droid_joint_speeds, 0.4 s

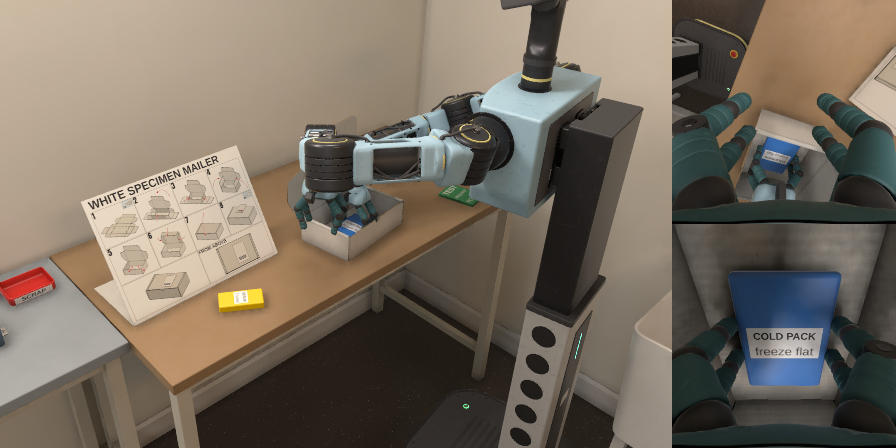R joints 62 0 -86 60 64 -80 -117, 479 43 24, 0 0 -100, -100 2 0, 84, tips 19 -50 131, 19 51 132, -19 51 132, -19 -50 132. L joints 103 62 -117 116 89 -74 -107, 423 251 152, 0 0 -100, 94 35 0, 60, tips 18 38 131, 19 -38 131, -19 -38 131, -19 38 131. Torso joints 800. Base. Camera -428 1284 991, 52 -67 -53, -78 -62 1

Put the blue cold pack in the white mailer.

[0.15, 0.10, 0.03, 0.27, 0.10, -0.17, 0.12, 0.15, 0.000, -0.048, -0.002, 0.000, 0.061, -0.002, 0.000, 0.060, -0.002, 0.000, -0.057, -0.001, 0.02, 0.09, -0.12, -0.15, -0.01, 0.09, 0.44, 0.27, 0.000, 0.013, 0.000, 0.000, -0.015, 0.000, 0.000, -0.015, 0.000, 0.000, 0.013, 0.000, 0.002, 0.000, 0.000, 0.000]
